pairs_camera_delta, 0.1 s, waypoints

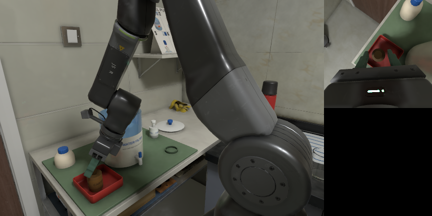R -211 178 595, -50 82 28, 4 -30 95, 56. Camera 439, -1 -95 -30

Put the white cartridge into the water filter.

position x=+0 y=-24 z=-7 rotation rx=+0.0 ry=+0.6 rz=-0.1
